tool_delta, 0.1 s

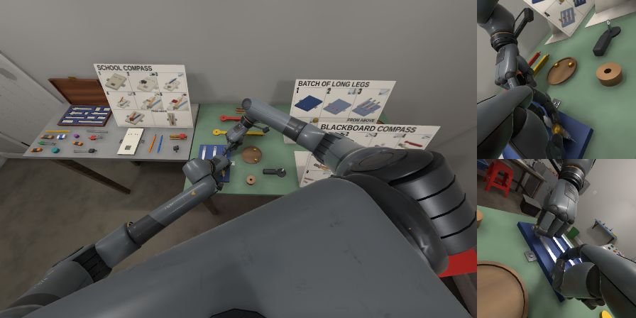R -22 676 434, -13 99 -8, -85 -15 -51, 0, tips 35 77 94, 30 110 120, 6 40 65, -13 37 60. L -73 676 299, -1 100 0, -52 -1 -86, 4, tips 17 -31 108, 25 -60 109, 6 -44 75, -13 -41 67. Base. Head -24 61. Camera 696, 0 88 48, 100 0 0

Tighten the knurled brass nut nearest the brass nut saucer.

R500499502501500500501t500500500i500497502m500500500r500500500 L500500500500500500498t500502500i499505500m500500499r500500500
